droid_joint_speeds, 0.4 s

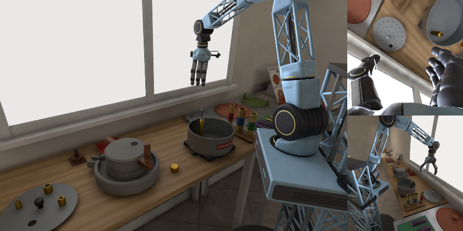R joints 59 18 12 101 -4 62 -132, 469 -459 320, 0 2 -100, 6 100 2, 129, tips 0 -78 176, 30 74 178, 0 74 178, -30 74 178. Torso joints 524. Camera 361 797 657, 19 -89 -42, -98 -21 2

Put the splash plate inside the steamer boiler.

[0.06, 0.35, -0.11, -0.03, 0.03, -0.27, 0.13, 0.32, 0.000, 0.022, 0.000, 0.000, -0.035, 0.000, 0.000, -0.035, 0.000, 0.000, -0.035, 0.000, 0.000]
